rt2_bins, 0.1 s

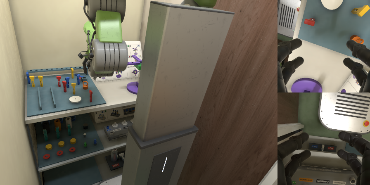R 215 -186 665, -21 0 -98, -17 99 3, 50, tips 18 -33 147, 18 33 147, -18 33 147, -18 -33 147. L 423 147 1012, 0 0 -100, 94 35 0, 75, tips 18 46 146, 18 -45 146, -18 -46 146, -18 46 146. Base. Camera -535 404 1469, 74 -46 -49, -46 -88 13

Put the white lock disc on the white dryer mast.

0 128 128 128 128 128 128 154 128 128 128 128 128 128 128 128 128 128 128 128 125 145 116 128 128 135 102 128 128 128 128 128 128 128 128 128 128 128 128 128 128 128
